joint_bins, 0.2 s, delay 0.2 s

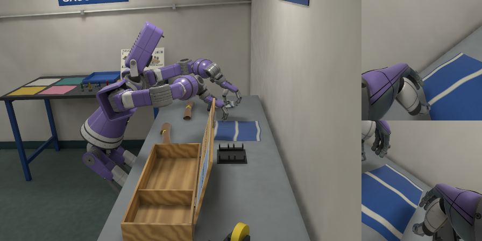R joints 139 37 -102 110 -113 75 -102, 559 -80 983, 0 0 -100, 100 0 0, 44, tips 15 17 124, 21 76 126, 4 77 125, -13 77 122. L joints 130 40 -91 94 66 -73 58, 629 136 991, 0 0 -100, -100 1 0, 43, tips 15 -18 124, 21 -76 125, 4 -76 125, -12 -76 122. Torso joints 361. Base. Camera 671 -1718 1628, -17 91 -37, 99 16 -6

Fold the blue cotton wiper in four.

121 115 129 96 130 119 111 118 128 128 128 128 128 128 128 128 128 128 128 128 123 117 130 101 129 136 114 116 128 128 128 128 128 128 128 128 128 128 128 128 128 128 128 128
